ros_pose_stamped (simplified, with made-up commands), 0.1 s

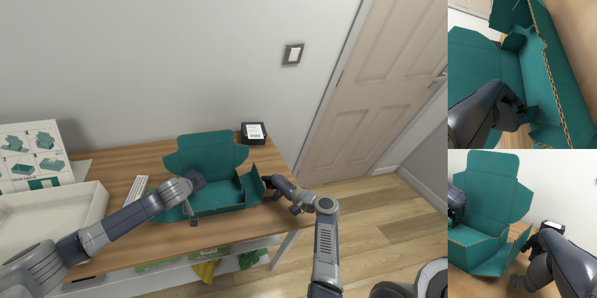R 509 -200 39, 30 55 -78, 87 17 46, 30, tips 15 15 124, 15 77 126, 6 44 74, -10 40 66, -21 39 60. L 539 79 41, 42 36 -83, -56 83 8, 0, tips 11 -41 123, 16 -52 125, 6 -45 63, -10 -43 56, -22 -42 51. Base. Camera 113 -9 658, 72 -7 -69, -10 -99 0
right_pose: {position: {x: 0.5088, y: -0.2000, z: 0.0385}, orientation: {x: -0.554, y: -0.764, z: -0.328, w: 0.042}}
right_gripper: {position: 0.0304}
right_thumb: {thumb_x: 0.0151, thumb_y: 0.0150, thumb_z: 0.1242}
right_index: {index_x: 0.0151, index_y: 0.0771, index_z: 0.1258}
right_middle: {middle_x: 0.0060, middle_y: 0.0437, middle_z: 0.0742}
right_ring: {ring_x: -0.0099, ring_y: 0.0399, ring_z: 0.0658}
right_little: {little_x: -0.0213, little_y: 0.0391, little_z: 0.0597}
left_pose: {position: {x: 0.5394, y: 0.0789, z: 0.0413}, orientation: {x: -0.270, y: 0.918, z: 0.119, w: 0.264}}
left_gripper: {position: 0.0000}
left_thumb: {thumb_x: 0.0106, thumb_y: -0.0407, thumb_z: 0.1235}
left_index: {index_x: 0.0165, index_y: -0.0524, index_z: 0.1253}
left_middle: {middle_x: 0.0063, middle_y: -0.0447, middle_z: 0.0628}
left_ring: {ring_x: -0.0098, ring_y: -0.0428, ring_z: 0.0557}
left_little: {little_x: -0.0217, little_y: -0.0416, little_z: 0.0512}
base: {forward: 0.0000, left: 0.0000, turn_left: 0.000}

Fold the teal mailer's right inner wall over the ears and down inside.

right_pose: {position: {x: 0.5082, y: -0.1970, z: 0.0379}, orientation: {x: -0.565, y: -0.755, z: -0.330, w: 0.044}}
right_gripper: {position: 0.0317}
right_thumb: {thumb_x: 0.0151, thumb_y: 0.0147, thumb_z: 0.1240}
right_index: {index_x: 0.0155, index_y: 0.0792, index_z: 0.1261}
right_middle: {middle_x: 0.0060, middle_y: 0.0438, middle_z: 0.0741}
right_ring: {ring_x: -0.0099, ring_y: 0.0398, ring_z: 0.0658}
right_little: {little_x: -0.0206, little_y: 0.0390, little_z: 0.0599}
left_pose: {position: {x: 0.5393, y: 0.0799, z: 0.0346}, orientation: {x: -0.267, y: 0.920, z: 0.122, w: 0.259}}
left_thumb: {thumb_x: 0.0173, thumb_y: -0.0738, thumb_z: 0.1057}
left_index: {index_x: 0.0236, index_y: -0.0195, index_z: 0.1054}
left_middle: {middle_x: 0.0063, middle_y: -0.0448, middle_z: 0.0627}
left_ring: {ring_x: -0.0099, ring_y: -0.0430, ring_z: 0.0553}
left_little: {little_x: -0.0211, little_y: -0.0408, little_z: 0.0520}
